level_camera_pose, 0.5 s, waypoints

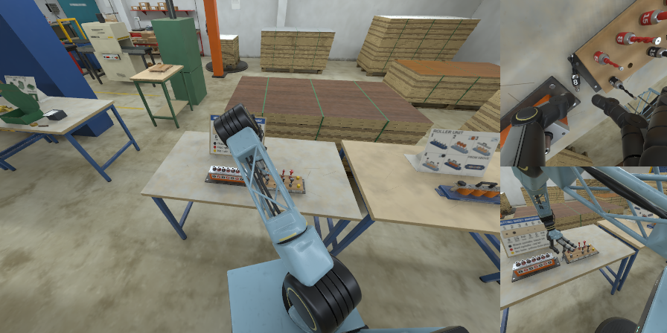R 47 818 763, 8 95 -29, 66 -27 -70, 27, tips 0 -26 175, 30 124 158, 0 24 178, -30 123 159. Camera 908, 0 71 71, 100 0 0
R512705441508595471566473430027t500500500i500500500m500500500r500500500

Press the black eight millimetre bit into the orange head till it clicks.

R512707441508595471567473430027i500501499r500501499
